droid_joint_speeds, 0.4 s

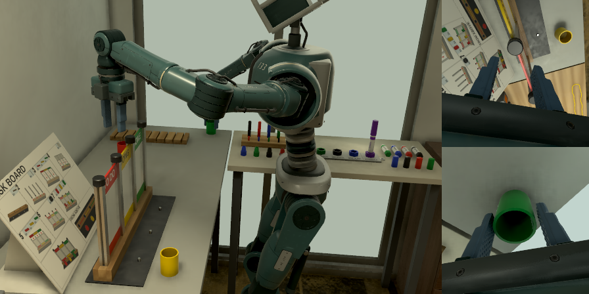R joints 89 81 -128 66 -71 55 -73, 340 -639 43, 0 0 -100, 79 -61 0, 55. L joints 108 55 -90 84 -81 106 -92, 493 344 369, 0 0 -100, -84 54 0, 44. Torso joints 478. Base. Camera 136 1433 763, 7 -93 -37, -100 -9 3

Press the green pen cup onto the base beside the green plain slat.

[0.00, 0.00, 0.00, 0.00, 0.00, 0.00, 0.00, 0.66, 0.00, 0.00, 0.00, 0.00, 0.00, 0.00, 0.00, 0.60, 0.000, 0.000, 0.000, 0.000]
